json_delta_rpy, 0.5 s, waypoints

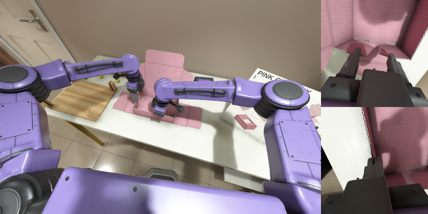R 430 52 71, 3 11 -99, 99 -14 2, 2. L 536 192 90, 1 0 -100, -99 16 -1, 60. Base. Head 7 56. Camera 111 8 619, 56 7 -83, 12 -99 0

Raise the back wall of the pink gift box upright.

{"right": {"position": {"x": 3.6, "y": -1.3, "z": -15.6}, "rotation": {"roll": -0.5, "pitch": 1.2, "yaw": -1.2}, "grip": 0.00}, "left": {"position": {"x": 0.5, "y": 1.6, "z": -18.8}, "rotation": {"roll": 0.3, "pitch": 2.9, "yaw": 0.1}, "grip": 0.65}, "base": {"forward": 0.2, "left": 0.0, "turn_left": 0.0}}
